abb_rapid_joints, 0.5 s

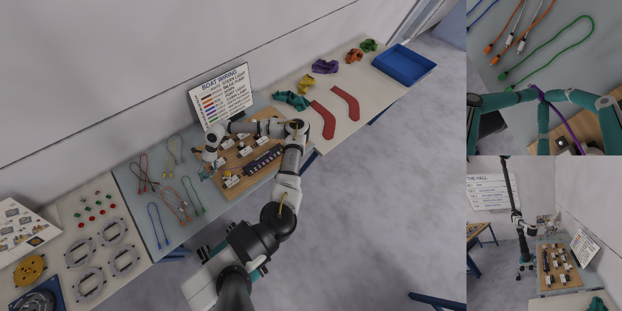R joints 82 60 -99 102 -71 65 -75, 435 -135 124, -14 44 -89, 29 -84 -46, 9, tips 0 -15 200, 7 3 199, -8 3 199. Torso joints 448. Base. Camera 32 -48 1102, 38 -27 -89, -59 -81 0
MoveAbsJ [82.3,59.7,-99.1,102.2,-70.6,65.3,-74.8], vmax, fine, tool0;
g_MoveTo 8.7;
Set_thumb [0.0,-15.3,199.7];
Set_index [7.2,3.0,199.0];
Set_middle [-8.4,3.5,199.2];
Set_torso [448.4];
Set_base [0.0,0.0,0.0];

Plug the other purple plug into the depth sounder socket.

MoveAbsJ [97.4,52.2,-98.3,103.8,-75.9,83.9,-77.4], vmax, fine, tool0;
g_MoveTo 0.0;
Set_index [-0.9,1.3,196.4];
Set_middle [-1.2,3.1,197.2];
Set_torso [446.9];
Set_base [0.0,-0.1,0.0];
